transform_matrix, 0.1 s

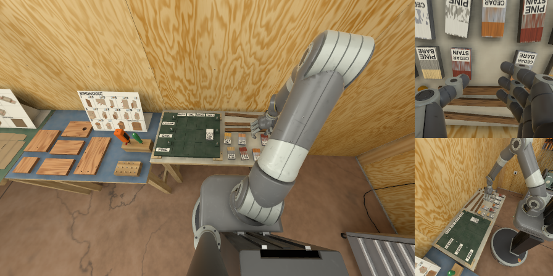R 500 -190 97, 0 1 -100, 2 100 1, 53, tips 0 -39 176, 30 38 178, 0 38 178, -30 37 178. Base. Camera 6 158 878, 50 1 -87, 1 -100 0
matrix: -1.000 0.021 -0.001 0.500 0.021 1.000 0.006 -0.190 0.001 0.006 -1.000 0.097; gripper: 0.053; thumb: 0.000 -0.039 0.176; index: 0.030 0.038 0.178; middle: 0.000 0.038 0.178; ring: -0.030 0.037 0.178
base: 0.000 0.000 0.000

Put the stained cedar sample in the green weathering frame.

matrix: -1.000 0.022 0.000 0.498 0.022 1.000 0.002 -0.233 0.000 0.002 -1.000 0.088; gripper: 0.054; thumb: 0.000 -0.040 0.176; middle: 0.000 0.037 0.178
